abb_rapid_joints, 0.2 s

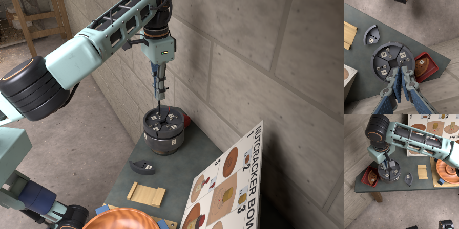R joints 12 64 96 76 -66 101 -148, 511 270 196, 0 0 -100, -58 81 0, 4. Torso joints 242. Base. Camera 670 -415 674, -14 77 -62, 99 16 -1
MoveAbsJ [11.9,64.5,95.8,76.0,-66.2,101.1,-147.8], vmax, fine, tool0;
g_MoveTo 3.6;
Set_torso [242.2];
Set_base [0.0,0.0,0.0];

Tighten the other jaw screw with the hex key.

MoveAbsJ [12.1,64.8,95.5,76.6,-66.4,100.6,-147.6], vmax, fine, tool0;
g_MoveTo 0.0;
Set_base [0.0,0.2,0.0];
